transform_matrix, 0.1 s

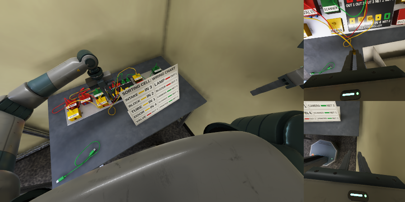R 227 -583 1147, 25 2 -97, 8 -100 0, 28. L 554 112 976, -14 -3 -99, 22 -98 0, 13. Base. Head -19 58. Camera 118 -24 1525, 49 -17 -85, -33 -95 0
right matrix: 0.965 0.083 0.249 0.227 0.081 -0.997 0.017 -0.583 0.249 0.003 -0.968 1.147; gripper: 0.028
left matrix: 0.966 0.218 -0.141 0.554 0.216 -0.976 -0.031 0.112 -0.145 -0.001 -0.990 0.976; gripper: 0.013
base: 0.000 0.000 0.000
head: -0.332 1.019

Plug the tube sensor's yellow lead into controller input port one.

left matrix: 0.996 0.088 0.010 0.575 0.088 -0.996 -0.001 0.114 0.010 0.001 -1.000 0.975; gripper: 0.000
